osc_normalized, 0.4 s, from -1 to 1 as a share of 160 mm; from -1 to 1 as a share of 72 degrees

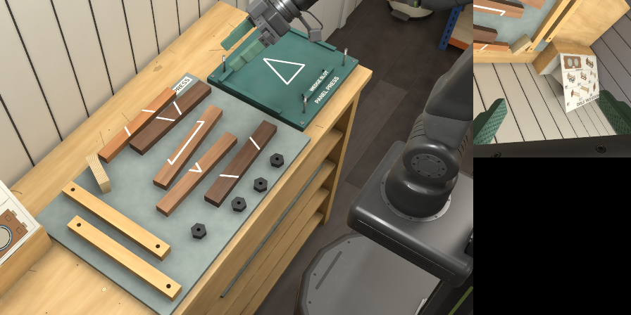R 468 173 369, 39 73 -56, -65 65 40, 110. Base. Camera -26 854 1175, 34 -48 -81, -82 -58 0

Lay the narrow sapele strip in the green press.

[0.025, 0.025, -0.038, -0.141, -0.189, 0.203, -0.27, -0.001, 0.002, 0.000]
